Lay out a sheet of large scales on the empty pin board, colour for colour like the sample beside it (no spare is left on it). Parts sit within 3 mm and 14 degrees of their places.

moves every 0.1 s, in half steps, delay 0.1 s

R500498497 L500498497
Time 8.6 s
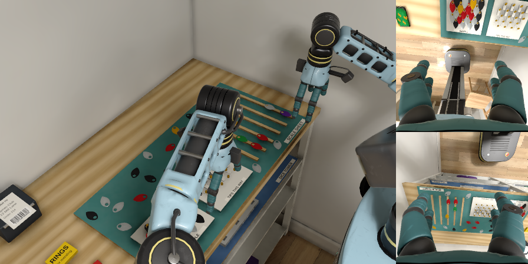C544 R572679466500600500450500413112t519434631i519566631m481566631r481434631e636657441 L505673391500600500550500587112t519566631i519434631m481434631r481566631e485631318

hold
hold
L502500496
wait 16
R497502497
R492508497498498501500
R483516496496498501500e488504508 Le501500502
R475522495493498501500e482506510
R468528496490498501500e476506512
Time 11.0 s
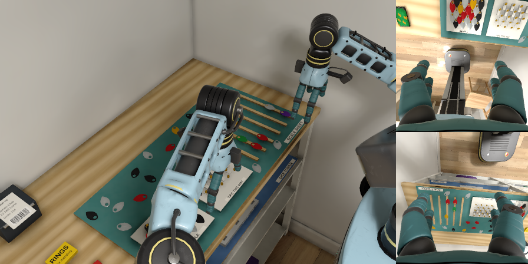C544 R571680466500600499450499413112t519434631i519566631m481566631r481434631e636657441 L505673391500600500550500587112t519566631i519434631m481434631r481566631e485631318

R463532497490498501500e473502515
R460536500490496501500e472500516 Le501502504
R460538500492498499500e469494516
R463538503493500498500e470490515
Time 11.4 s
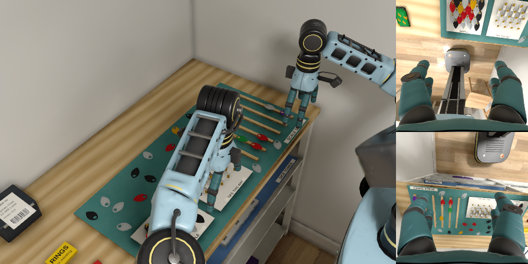C544 R565686466500600493452494413112t519434631i519566631m481566631r481434631e632658443 L505673391500600500550500587112t519566631i519434631m481434631r481566631e485631318

R470538507495502494500e473482515
R476536512496504493500e476480512
R487534519499506493500e479478510
R498532523501510492500e484480509
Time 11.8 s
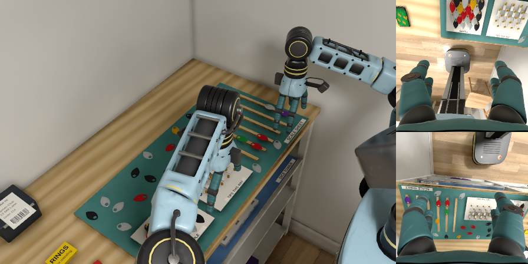C544 R560692467503599489451492413112t519434631i519566631m481566631r481434631e628656446 L505673391500600500550500587112t519566631i519434631m481434631r481566631e485632318

R509530529503512492500e491490505
R519528531503514492500e494496502
R526526533503516492500e500504500
R532520531505516493500e506466495
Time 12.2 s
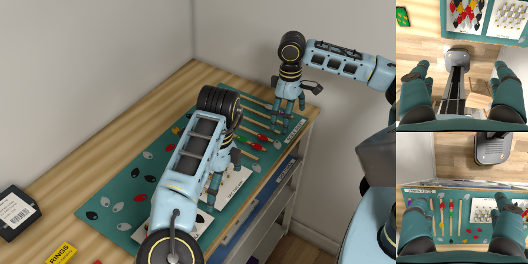C544 R560697472507599489446495416112t519434631i519566631m481566631r481434631e626654447 L505673391500600500550500587112t519566631i519434631m481434631r481566631e485631318

R532518528505516493500e506506498 Le501498502
R532516522503514495500e509508498
R528514518503512495500e507516496
R520506512503508497500e504508499
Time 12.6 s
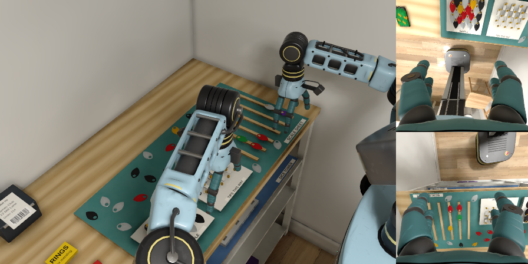C544 R565701477510599490439498421112t519434631i519566631m481566631r481434631e627654446 L505674391500600500550500587112t519566631i519434631m481434631r481566631e485631318

Re502446496
Re502444496
Re500442497
Re499442498
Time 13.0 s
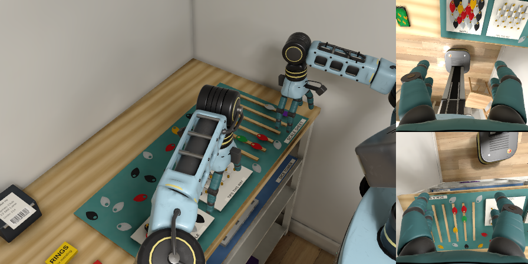C544 R567702479511599491436500423112t519434631i519566631m481566631r481434631e628655446 L505673391500600500550500587112t519566631i519434631m481434631r481566631e485631318

Re499442498
Re499442498
Re499442498
Re499442498
Re499440498
R503496495e498502501
Re499434496
Re499434496
Re499432496
Re497432497
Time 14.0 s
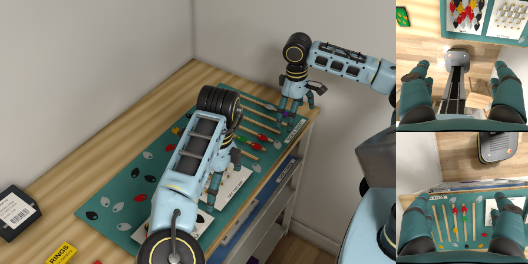C544 R567701478511599491436500423112t519434631i519566631m481566631r481434631e628656446 L505673391500600500550500587112t519566631i519434631m481434631r481566631e485631318

Re497432497
Re497432497
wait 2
B501499500
B504493500
R500498497 B511483500
B518472500
B524463501
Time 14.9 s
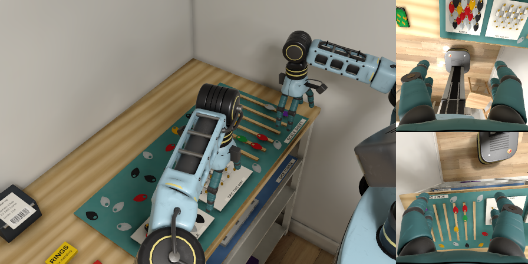C544 R567700481511599492436500423112t519434631i519566631m481566631r481434631e628655449 L505673393500600500550500587112t519566631i519434631m481434631r481566631e485631322

B529455501
B532450501
B534447500
B535446500
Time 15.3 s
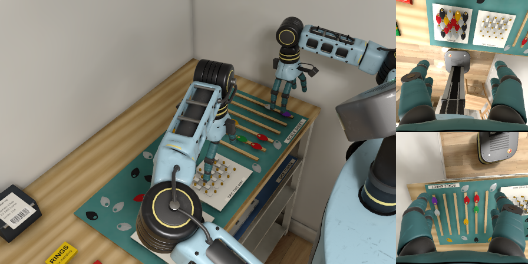C544 R566701503511599491436500423112t519434631i519566631m481566631r481434631e626655471 L504674416500600500550500587112t519566631i519434631m481434631r481566631e484631343

B534447500
B532451501
B528456501
B523464501
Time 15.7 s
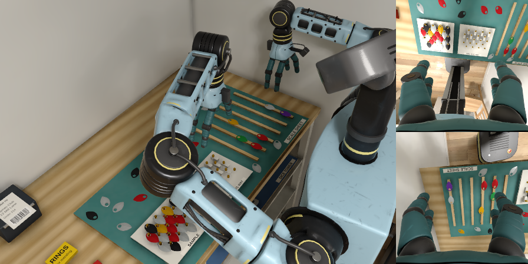C544 R564702530511599491436500423112t519434631i519566631m481566631r481434631e625656497 L502674442500600500550500587112t519566631i519434631m481434631r481566631e483631368

B517473500
B510484500
hold
hold
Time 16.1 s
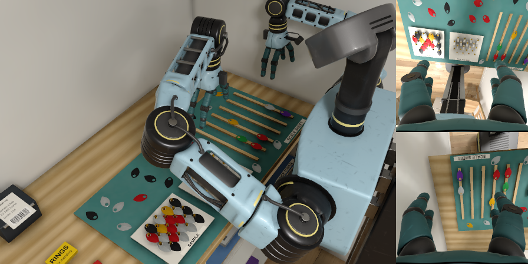C544 R563702544511599491436500423112t519434631i519566631m481566631r481434631e625656511 L502674457500600499550500587112t519566631i519434631m481434631r481566631e482631382

hold
hold
hold
hold
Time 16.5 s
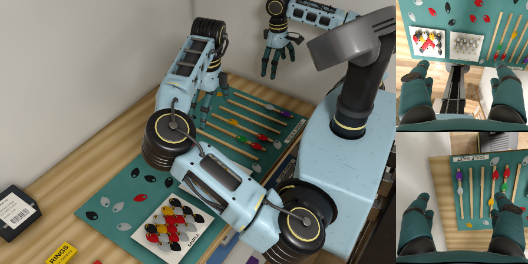C544 R563701542511599492436500423112t519434631i519566631m481566631r481434631e624656511 L502673455500600500550500587112t519566631i519434631m481434631r481566631e482631382

hold
hold
hold
hold
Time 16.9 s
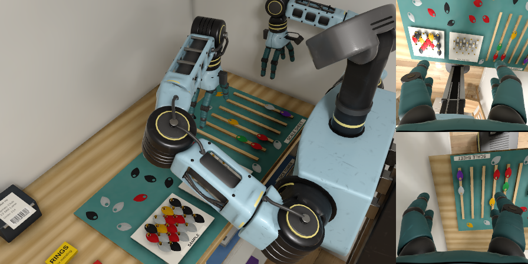C544 R564701544511599491436500423112t519434631i519566631m481566631r481434631e624656511 L502673456500600500550500587112t519566631i519434631m481434631r481566631e482631383

hold
hold
R500500497
R502506496e498508501 L502508496e501510502
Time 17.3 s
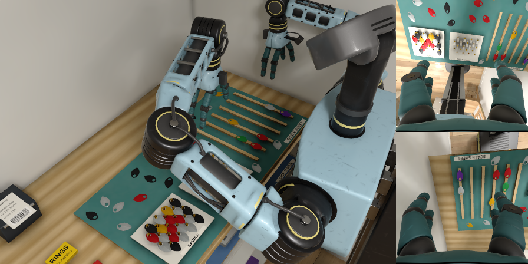C544 R563701543511599491436500423112t519434631i519566631m481566631r481434631e624656511 L502673456500600500550500587112t519566631i519434631m481434631r481566631e482631383

R502520496e498522501 L500522494e501524502
R502538496e498540501 L500540494e501542502
R500556497e498552501 L500556497e500556503
R500566497e498558501 L500566497e500562503
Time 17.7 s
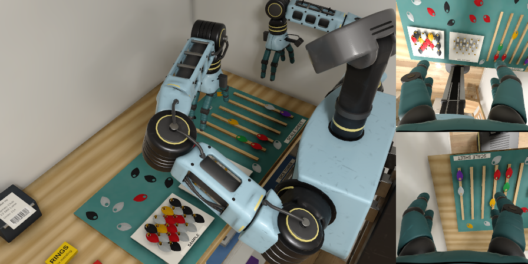C544 R564704543511599491436500423112t519434631i519566631m481566631r481434631e624658511 L502676456500600500550500587112t519566631i519434631m481434631r481566631e482634383

R500566497e498558501 L500568497e500564503
R502562496e498558501 L502562496e500560503
R502558496e498556501 L502558496e501558502
R500554497e498556501 L502556496e503558503
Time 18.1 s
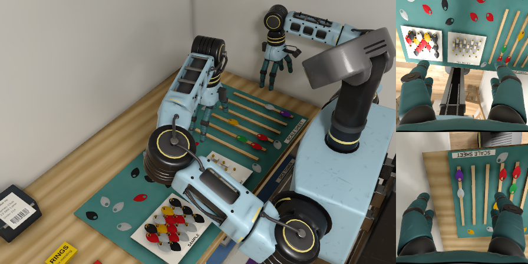C544 R563715543511599491436500423112t519434631i519566631m481566631r481434631e624667511 L502687456500600500550500587112t519566631i519434631m481434631r481566631e482644382

R500554497e497556503 L500554497e503558503
R500554497e497558503 L500556497e503558503
R500558497e498558501 L500558497e503560503
R500556497e498558501 L502558496e501560502
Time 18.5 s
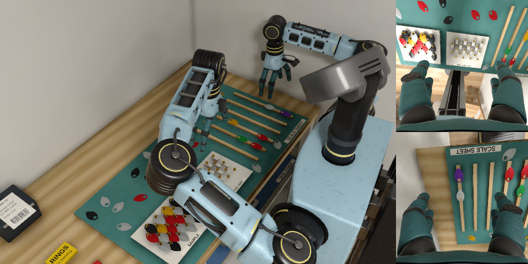C544 R563724543511599491436500423112t519434631i519566631m481566631r481434631e624676511 L502696456500600500550500587112t519566631i519434631m481434631r481566631e482653383

R500556497e498558501 L502556496e503560503
R500548497e497558503 L502548496e503556503
R502534496e497548503 L500534497e505546503
hold
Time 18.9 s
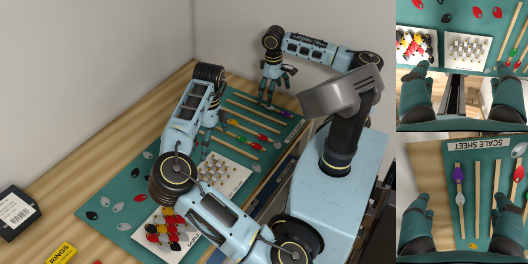C544 R563733543511599491436500423112t519434631i519566631m481566631r481434631e624686511 L502705456500600500550500587112t519566631i519434631m481434631r481566631e482662382

R503506497 L500508497
hold
R500500497
hold
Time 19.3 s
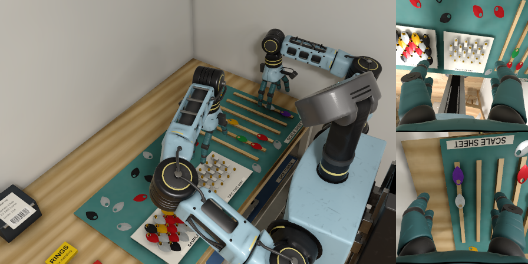C544 R564735543511599491436500423112t519434631i519566631m481566631r481434631e624690511 L502707456500600500550500587112t519566631i519434631m481434631r481566631e482665383

hold
hold
R505518496t500508500i500492500m500492500r500508500 L486508493500490500500t500492500i500508500m500508500r500492500
R507534496500502500500t500512500i500488500m500488500r500512500 L468518488500478500500t500488500i500512500m500512500r500488500
R509550495t500511500 L443534480500460500500t500488500i500512500m500512500r500488500
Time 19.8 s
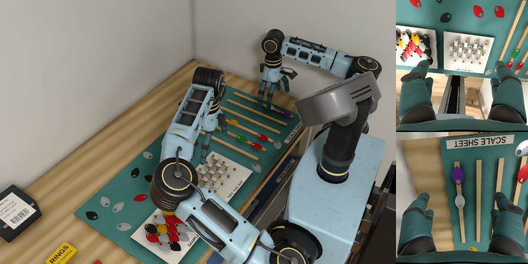C544 R564736543511599491436500423112t519436631i519565631m481565631r481435631e624690511 L501708456500600500549500587112t519565631i519435631m481435631r481565631e482665382

R508550494t500511499i500489499m500489499r500511499 L421548475500446500500t500489500i500511500m500511500r500489500
R506540495t500511500i500489500m500489500r500511500 L403558470499436498500t500489500i500511500m500511500r500489500
R503526495t500511495i500489497m500489497r500511497 L395562466500430497500t500489495i500511497m500511497r500489497
R503516497t500513488i500488490m500488490r500512490 L389564466502428499500t500489489i500511492m500511492r500489492
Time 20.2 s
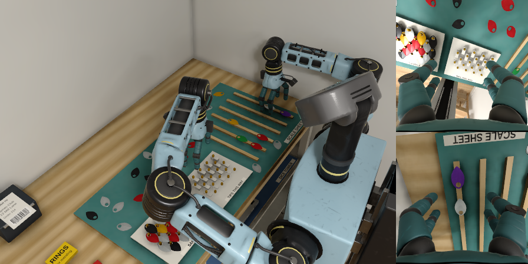C544 R565743543511599491436500423083t519451631i519550631m481550631r481450631e626691510 L491714453501600500526500597084t519549631i519449631m481449631r481551631e478668377

Rt500517482i500486485m500486485r500514485 L389566466500428500500t500483482i500513486m500513486r500487486
Rt500514484i500485483m500485483r500515483 L388566467500426500500t500486484i500515483m500515483r500484483
Rt500510489i500488487m500488487r500512487 L385566467500426500500t500489489i500513486m500513486r500487486
Rt500508494i500490490m500490490r500510490 L384566465500426500500t500492494i500510490m500510490r500490490
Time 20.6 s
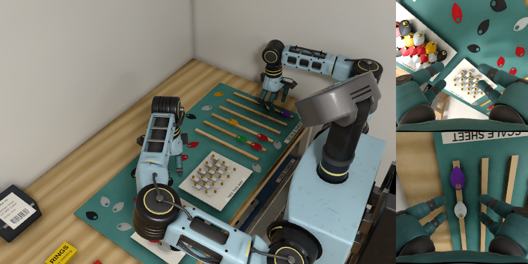C544 R565745543511599491436500423048t519470615i519534619m481534619r481466619e626691510 L473724447502600500486500599049t519530615i519465620m481465620r481535620e473673371

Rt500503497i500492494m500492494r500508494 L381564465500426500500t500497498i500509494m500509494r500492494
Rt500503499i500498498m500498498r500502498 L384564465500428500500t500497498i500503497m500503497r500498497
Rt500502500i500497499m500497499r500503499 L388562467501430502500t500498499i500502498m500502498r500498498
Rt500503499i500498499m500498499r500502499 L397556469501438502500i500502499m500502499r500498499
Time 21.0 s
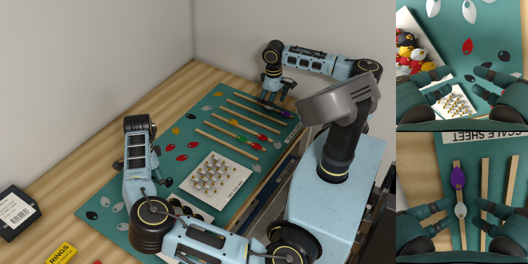C544 R565745543511599491436500423032t519476609i519524610m481524610r481476610e626691510 L455735442503600501448501586032t519524610i519476610m481476610r481524610e471679367

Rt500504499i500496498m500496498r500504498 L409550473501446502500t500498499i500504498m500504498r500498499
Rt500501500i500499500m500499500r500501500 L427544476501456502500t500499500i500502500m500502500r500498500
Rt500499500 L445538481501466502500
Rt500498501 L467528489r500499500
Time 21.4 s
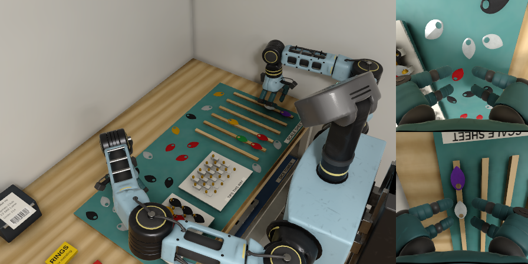C544 R565745543511599491436500423026t519480608i519522608m481522608r481478608e626691510 L440743438503600502424501565027t519522609i519478609m481478609r481523609e470684367

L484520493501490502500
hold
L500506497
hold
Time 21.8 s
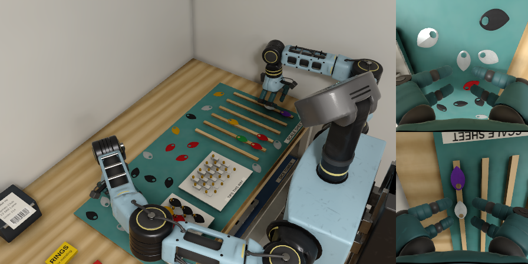C544 R565745543511599491436500423028t519478609i519522609m481522609r481478609e626691510 L435747436502600503418500558027t519522609i519478609m481478609r481522609e470686367

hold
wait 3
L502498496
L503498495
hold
